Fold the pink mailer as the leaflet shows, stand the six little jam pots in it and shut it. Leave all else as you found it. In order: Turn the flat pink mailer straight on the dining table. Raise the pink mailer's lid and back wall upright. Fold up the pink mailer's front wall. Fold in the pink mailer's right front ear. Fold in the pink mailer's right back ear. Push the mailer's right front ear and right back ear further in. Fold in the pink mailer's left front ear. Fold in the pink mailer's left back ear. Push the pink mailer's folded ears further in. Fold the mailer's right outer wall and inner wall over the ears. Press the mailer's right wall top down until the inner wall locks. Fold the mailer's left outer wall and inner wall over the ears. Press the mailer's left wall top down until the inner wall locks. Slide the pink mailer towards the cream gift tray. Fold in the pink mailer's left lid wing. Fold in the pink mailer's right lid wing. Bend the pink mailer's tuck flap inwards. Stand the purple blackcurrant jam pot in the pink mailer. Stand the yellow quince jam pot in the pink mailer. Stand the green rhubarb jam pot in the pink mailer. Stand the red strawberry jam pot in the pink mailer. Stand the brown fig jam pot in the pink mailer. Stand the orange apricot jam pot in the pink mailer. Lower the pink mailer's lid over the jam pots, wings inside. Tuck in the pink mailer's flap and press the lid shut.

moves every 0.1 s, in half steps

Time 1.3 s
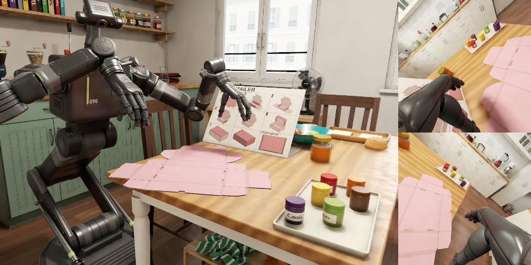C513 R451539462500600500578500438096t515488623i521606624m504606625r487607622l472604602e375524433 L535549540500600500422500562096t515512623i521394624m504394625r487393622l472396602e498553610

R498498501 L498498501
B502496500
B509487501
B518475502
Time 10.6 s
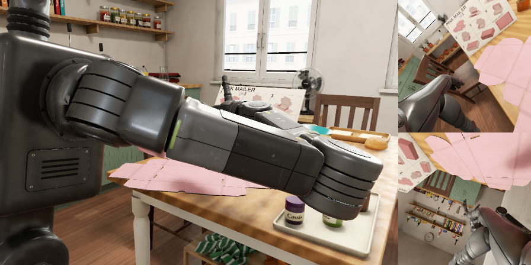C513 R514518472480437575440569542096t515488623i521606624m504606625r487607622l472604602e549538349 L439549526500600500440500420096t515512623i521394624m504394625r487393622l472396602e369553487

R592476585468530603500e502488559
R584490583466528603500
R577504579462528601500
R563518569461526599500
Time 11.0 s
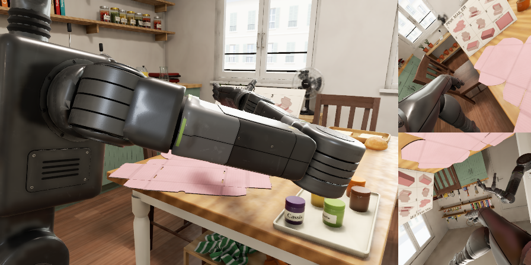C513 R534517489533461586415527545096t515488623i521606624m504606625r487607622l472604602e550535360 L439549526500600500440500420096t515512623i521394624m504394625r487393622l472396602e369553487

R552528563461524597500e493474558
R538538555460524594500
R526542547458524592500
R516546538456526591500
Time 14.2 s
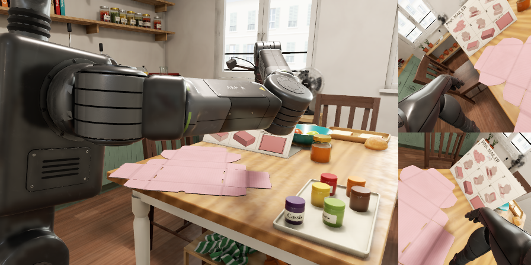C513 R548543481497599483516517597096t515488623i521606624m504606625r487607622l472604602e541518392 L439549526500600500440500420096t515512623i521394624m504394625r487393622l472396602e369553487

hold
R501510498t500504501i500496501m500496500r500496500l500497502 L505504474498488501500t500496501i500504501m500504500r500505500l500503502e495492503
R501524498t500510501i500490501m500490500r500490500l500493504 L512512451493476504500t500490501i500510501m500510500r500510500l500507504e491482508
R501536498500498500500t500511501i500488501m500488500r500488500l500491504 L516518430490466505500t500489501i500512501m500512500r500512500l500509504e497476512
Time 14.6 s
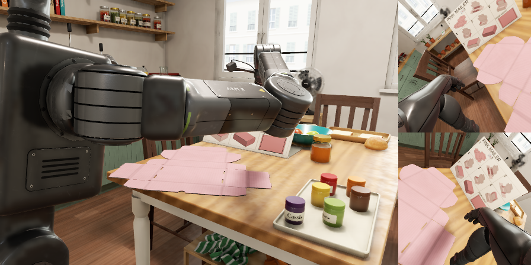C513 R548546481497598483515517597088t515495624i521597626m504599625r488599622l472599605e541519392 L440551520499600497448497415088t515505624i521403626m504401625r488401622l472401605e368551487

R501538498t500513500i500488500m500488500r500488500l501491504 L518520424488464505500t500488500i500512500m500512500r500512500l501509504e506476514
R501538498t500512500i500489500m500488500r500488500l501492503 L519522420486462504500t500488500i500511500m500512500r500512500l501508503e517478513
R501542498t500505500i500498500m500498500r500494500 L519524420486462504500t500495500i500502500m500501500r500506500e520472516
R500550500t501518499i500491500m500495500r500495500l500495501 L520534425486464504500t501482500i500509500m500505500r500504500l500505501e516466517
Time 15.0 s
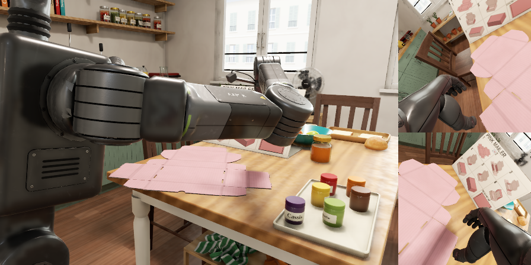C513 R548554481497599483515517597066t515507624i521587626m504589625r488587622l473590609e541523391 L444556505497599488471488405066t515493625i521413626m504411625r488413622l473410609e370546490

R500564500t500501500i500500499m500499500r500498500 L517548436488468505500t500499500i500500499m500501500e508466515
R499574504t500514499i500492500m500494500 L512564460493476504500t500486499i500507500m500506500e493474508
R499580504t499494500i500501500m500498500 L507574483t499505500i500499500m500502500e480482503
R496574505 L501572498498496499500e475492499
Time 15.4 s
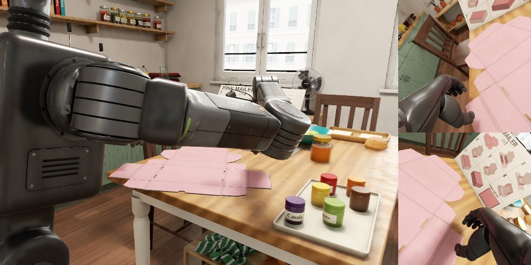C513 R548569482497598483515517597054t515515624i521582626m504584625r488585622l473587609e540530390 L446569498497599484485483403054t515485625i521418626m504416625r488415622l473413609e369541492

R499562504 L499562502e480502496
R499534502 L499536502
R499512498
hold
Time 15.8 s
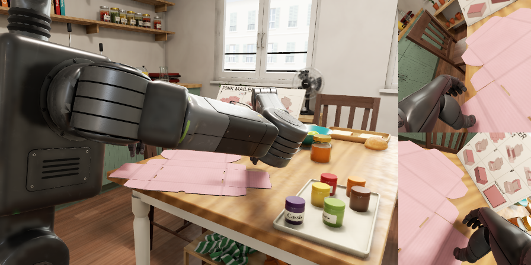C513 R548576482497598483515517597060t515510624i521584625m504584625r488585622l473587609e539534390 L446576498497598483485483403059t515490625i521416625m504416625r488415622l473413609e366541491

hold
R501498498
hold
hold
L501496498
hold
hold
L499496498
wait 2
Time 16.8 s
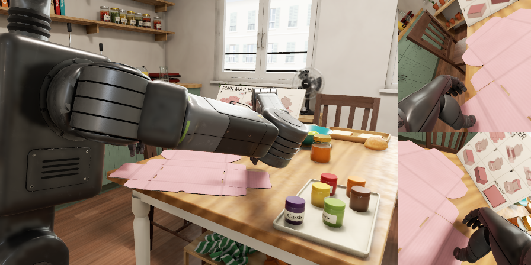C513 R548576482497599483515517597060t515510624i521584625m504584625r488585622l473587609e539534390 L446575498497599483485483403059t515490625i521416625m504416625r488415622l473413609e366541491

R499508498 L501510498
R499522498 L501522498
R499532498 L501532496
R499532498 L501530496
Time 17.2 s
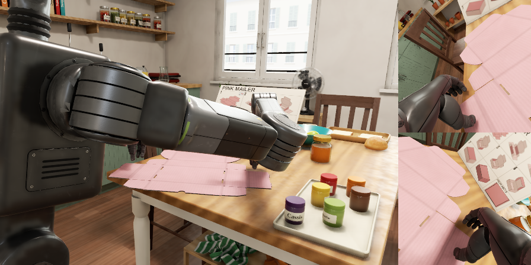C513 R548580482497598483515517597060t515510624i521584625m504584625r488585622l473587609e539536389 L446580498497598483485483403059t515490625i521416625m504416625r488415622l473413609e366543491

R499528498 L499530496
R499526496 L499526496
R499516498 L499516496
Ri500501500
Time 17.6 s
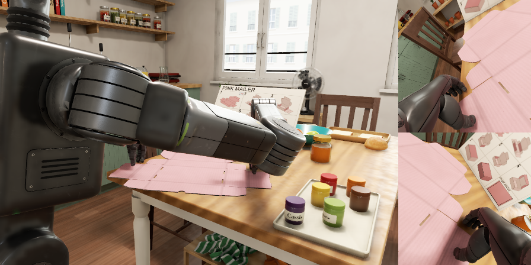C513 R548583482497599484515516598059t515509624i521583625m504584625r488585622l473587609e538538389 L446584498498599484485483403059t515490625i521416625m504415625r488415622l473413609e365545490

Li500499500
L501504498
Rm500501500
R496508493i500502500 L502504492
R488506484 L509502484
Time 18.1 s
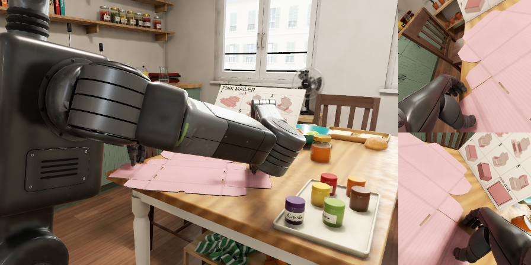C513 R548583482498599484515516598060t515509624i520584625m504584625r488585622l473587609e538538389 L446584498498599484485484402059t515490625i520416625m504416625r488415622l473413609e366545490

R481506473496502499500i501502500 L511502478498502501500
R479506465496504501500 L511502478498506501500
R480506455496508501500i501499501 L505502483498510501500
R481506442496514501500i501497501 L501502490498516501500
